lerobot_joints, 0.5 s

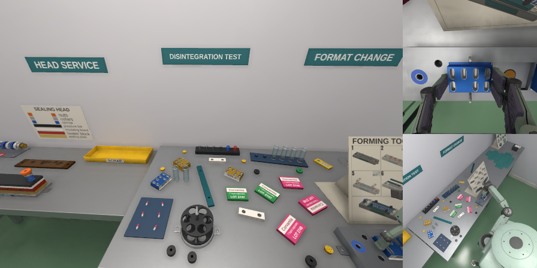R joints 94 98 -87 77 -83 95 -22, 568 -492 48, 0 0 -100, 10 -99 0, 75. Torso joints 604. Base. Camera 244 16 540, 86 14 -49, 16 -99 0
{"j1.pos": 94.4, "j2.pos": 98.3, "j3.pos": -86.6, "j4.pos": 77.4, "j5.pos": -82.5, "j6.pos": 94.9, "j7.pos": -22.2, "grip.pos": 63, "t1.pos": 603.9, "forward.pos": 0.0, "left.pos": 0.0, "turn_left.pos": 0.0}

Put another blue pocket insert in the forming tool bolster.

{"j1.pos": 94.4, "j2.pos": 97.1, "j3.pos": -87.7, "j4.pos": 77.6, "j5.pos": -83.3, "j6.pos": 93.9, "j7.pos": -22.3, "grip.pos": 55, "t1.pos": 602.9, "forward.pos": 0.2, "left.pos": 0.0, "turn_left.pos": 0.0}
